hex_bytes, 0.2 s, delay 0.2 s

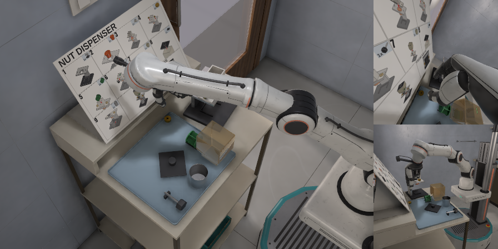R -60 997 843, -7 100 7, 64 -1 77, 25, tips 21 36 176, 24 106 178, 2 59 102, -14 57 93, -30 56 84. Camera 1138, 0 81 59, 100 0 0

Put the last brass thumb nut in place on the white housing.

8067D5881800800800D9A80080080080082D7FC800800800800800800800800800
